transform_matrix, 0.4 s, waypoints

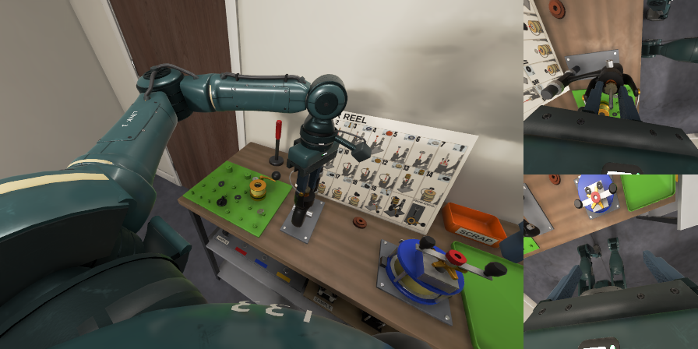R 317 -154 317, 0 0 -100, 0 -100 0, 110. L 416 156 179, 0 0 -100, -97 24 0, 28. Base. Head 37 40. Camera 97 51 484, 61 46 -64, 60 -80 0
right matrix: 1.000 0.000 0.000 0.317 0.000 -1.000 0.000 -0.154 0.000 0.000 -1.000 0.317; gripper: 0.110
left matrix: -0.241 -0.970 0.000 0.416 -0.970 0.241 0.002 0.156 -0.002 0.000 -1.000 0.179; gripper: 0.028
base: 0.000 0.000 0.000
head: 0.646 0.699

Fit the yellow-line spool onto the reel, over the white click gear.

left matrix: -0.241 -0.970 0.001 0.416 -0.970 0.241 0.001 0.156 -0.002 -0.001 -1.000 0.191; gripper: 0.036
head: 0.643 0.700
